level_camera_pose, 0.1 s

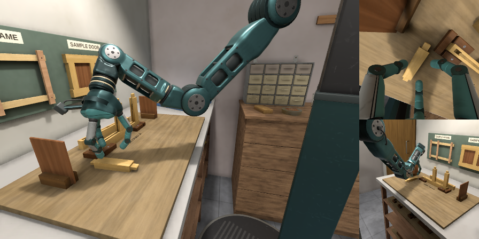R -202 220 416, 0 100 0, 18 0 98, 57, tips 0 -37 153, 32 18 153, -32 18 152. Base. Camera 1118, 0 32 95, 100 1 0
R450555354500600500518500598057t500500500i500500500m500500500 B500500500

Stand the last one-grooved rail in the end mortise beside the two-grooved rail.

R450557354500600500518500598057i501500500m500500501
